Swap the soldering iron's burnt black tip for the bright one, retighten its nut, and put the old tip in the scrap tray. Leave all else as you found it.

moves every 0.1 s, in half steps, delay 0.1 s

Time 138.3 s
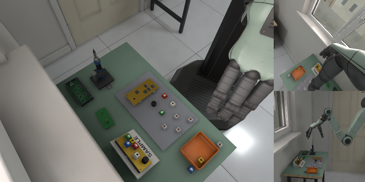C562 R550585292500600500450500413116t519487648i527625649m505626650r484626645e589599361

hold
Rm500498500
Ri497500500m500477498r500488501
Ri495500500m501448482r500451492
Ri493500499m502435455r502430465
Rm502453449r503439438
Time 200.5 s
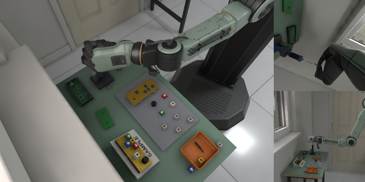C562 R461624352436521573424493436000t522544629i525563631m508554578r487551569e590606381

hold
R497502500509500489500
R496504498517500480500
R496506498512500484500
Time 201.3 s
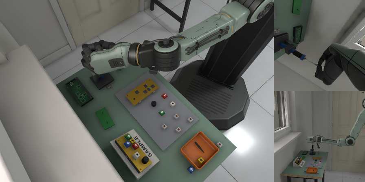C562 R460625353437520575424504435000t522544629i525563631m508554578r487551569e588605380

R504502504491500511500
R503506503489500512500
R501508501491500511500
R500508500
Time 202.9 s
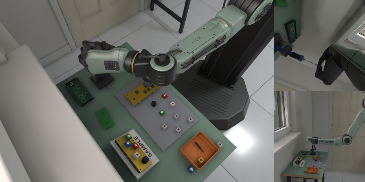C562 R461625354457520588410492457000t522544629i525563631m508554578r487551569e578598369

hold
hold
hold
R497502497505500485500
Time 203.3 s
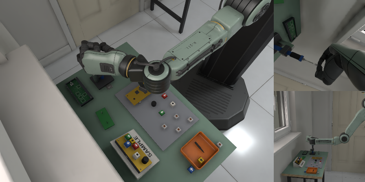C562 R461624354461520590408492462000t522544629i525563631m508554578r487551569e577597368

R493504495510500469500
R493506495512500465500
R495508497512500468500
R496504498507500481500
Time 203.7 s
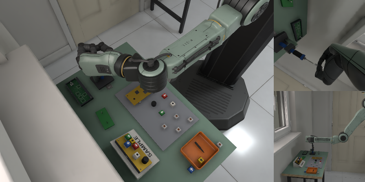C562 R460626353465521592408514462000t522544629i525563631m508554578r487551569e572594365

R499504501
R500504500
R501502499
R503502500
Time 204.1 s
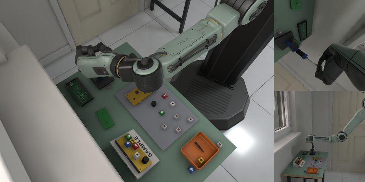C562 R460626353467521592409520463000t522544629i525563631m508554578r487551569e572593365

hold
R504502502500500503500
R504502502498500504500
R504502502498500507500
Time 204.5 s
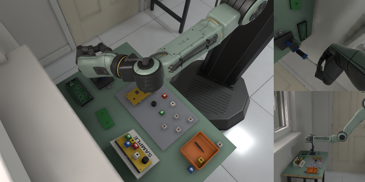C562 R460627353466521592409518463000t522545629i525563631m508554578r487551569e573594365

R504502502495500512500
R504502502492500518500
R504502502492500521500
R503500503496500514500
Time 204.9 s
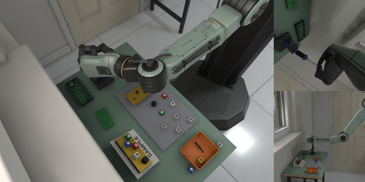C562 R461627353465521591408509462000t522544629i525563631m508554578r487551569e574595367

R501500501500500506500
hold
hold
R501500501498500507500
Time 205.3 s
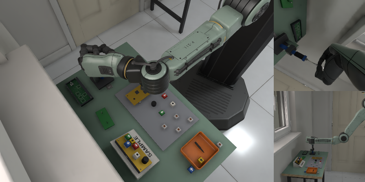C562 R461627353463521591408502462000t522544629i525563631m508554578r487551569e575596367

R503502503495500512500
R503506503495500512500
R501510501496500511500
R500514500
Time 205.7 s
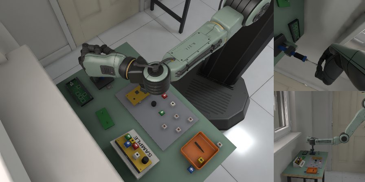C562 R461628353462521590408495462000t522544629i525563631m508554578r487551569e576597368

R500514500
R500514500
R501516501
R501512501
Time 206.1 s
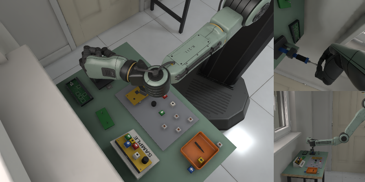C562 R461631353461521590408492462000t522545629i525563631m508554578r487551569e576596367

R501508501
hold
hold
hold
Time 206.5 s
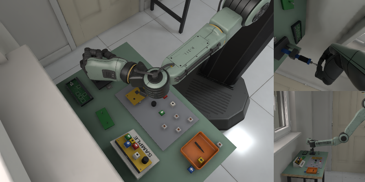C562 R461632353461521590408492462000t522545629i525564631m508554578r487551569e576596367

Rt501502499i501498498
R501500499t500499500i500499500
Ri500501500
hold
Rt500498500i500501500
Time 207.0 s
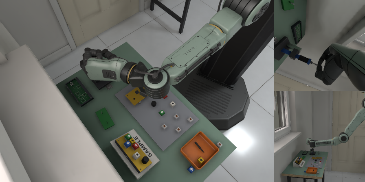C562 R461633353461521590408492462000t522544629i525564632m508554578r487551569e576596367

R500500500t500498500i500502500
Rt500495500i499505500m500500501r500500501
Rt500494500i499509499m500499506r500499505
Rt500496500m500500507r500499506
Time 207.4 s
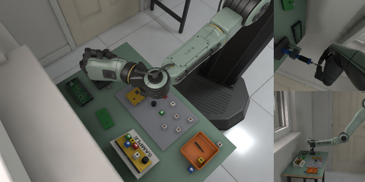C562 R461633353461521590408492462001t522541629i525568631m508554578r487551570e576596367

Rt500499500m500500507r500499507
Rt500501500m500499506r500499506
hold
Rm500499503
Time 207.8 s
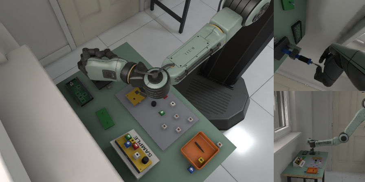C562 R461633353461521590408492462006t522539629i524574631m508553587r487549578e576596367

hold
R501500499
R503500497
R503498492
R507496483r500500501
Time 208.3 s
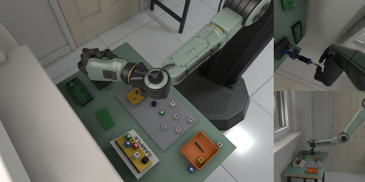C562 R462633353461521590408492462005t522539629i524574631m508552589r487549579e576596367

R512494474
R515492465
R513484467496500498500
R511476477486500493500
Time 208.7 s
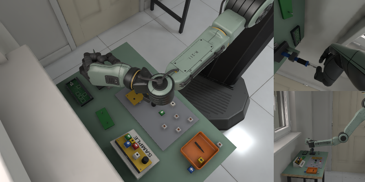C562 R464631347461521590408492462005t522539629i524574631m508552589r487549580e576595364

R507470486479500492500
R505466490475498490500
R505466490474498488500
R506466489471498488500
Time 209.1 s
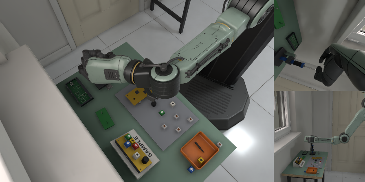C562 R466625343462538584408492462005t522539629i524574631m508552589r487549580e578597365

R505466488474498488500
R505468488478498490500
R503476492483500493500
hold
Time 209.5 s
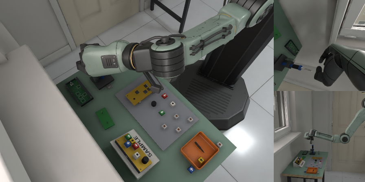C562 R467618340465557574408492462005t522539629i524574631m508552589r487549580e578597367

hold
R500500500500500500500
hold
hold
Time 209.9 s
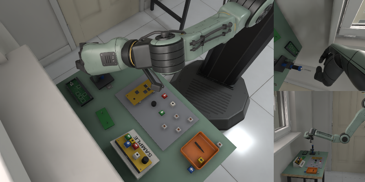C562 R467618340465558574408492462005t522539629i524574631m508552589r487549580e578597367

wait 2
Rt500496505i498505507
Rt500483516i496520517
Rt500464520i496539518
Rt498456513i498539510
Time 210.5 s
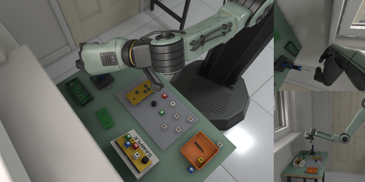C562 R467618340465558574408492462022t522529640i521588644m508552589r487549580e578597367

Rt499466504i500529501
Rt498482498
Ri500505499
Rt499498499
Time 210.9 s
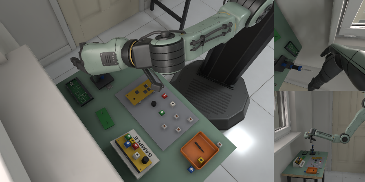C562 R467618340465558574408492462080t521489648i520624649m508552589r487549580e578597367

hold
R500498503t500506501i500499500
R501490510493498498500t500510501i500495501
R504482520486498493500t500512501i500493501
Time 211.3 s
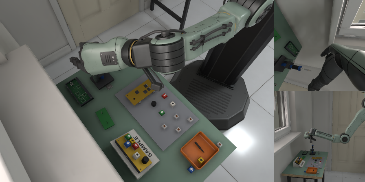C562 R467617341465559573408492462076t520493648i520623649m508552589r487549580e579598368

R506486537479498489500t499512500i499491501
R508494552472498487500t499511500i499490500
R508500557470498487500t500511500i500489500
R508502554470498487500t500511500i500489500
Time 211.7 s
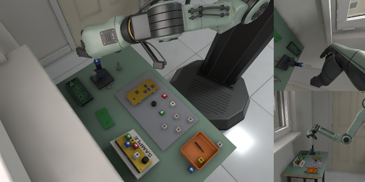C562 R469616349469573561408493462057t519506649i519611650m508552589r487549580e580600374

R508504552471496485500t500511500i500490500
R507504550471496485500t500511500i500490500
R507506550470498484500t500510500i500489500
R507508547470498484500t500509500i500489500
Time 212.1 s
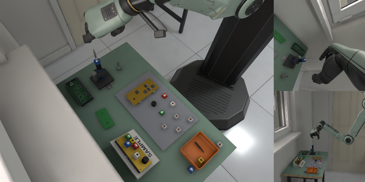C562 R471618360478589539408494460035t519520649i519597650m508552589r487549580e581604385

R506514546471498485500t500508500i500489500
R504518544470498487500t500509500i501489500
R503522540470498487500t500509500i501489500
R504528534470498484500t500509500i501489500
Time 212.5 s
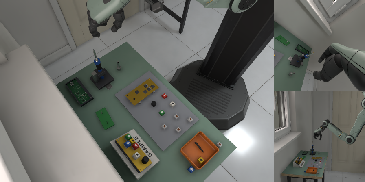C562 R473622369487598517409495460018t519531649i520583650m508552589r487549580e581605393

R502534530470498484500t501508498i501490498m500500499r500500498
R501536528471498485500t500499500i499500500m499500501r500499500
R501540523471498485500t500499500i500500501r500499500
R499542517471498485500t501505499i501495499m499500500r499500500
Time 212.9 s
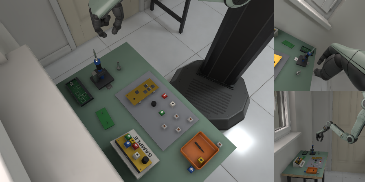C562 R474630374499600495409497459011t519535648i521577650m508552590r487548580e580605399

R498544513471498485500t502522493i504478492m500500497r500501497
R497546508470498484500t500500501i499500500m500501500r500501500
R495548507468500485500t500502500i500498500m501500500r501500500
R495550507470500487500t500501500i500498500m500500496r500500496
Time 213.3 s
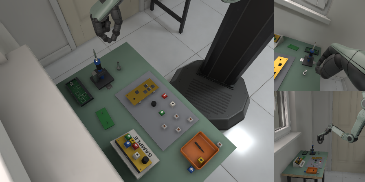C562 R473639375510596475409498458000t520544647i522568648m508553588r486549578e578604403

R498554507471498485500t499494502i499506502m500500501r500500501
R498556507471498485500t499493502
R497550505475500487500m500500503
R498542504482500492500m500500501
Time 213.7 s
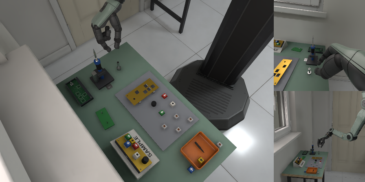C562 R473651375521587454410499457006t519538649i521574650m508553589r487549579e573601407

R500524503490500495500
hold
hold
R501500499501502501500
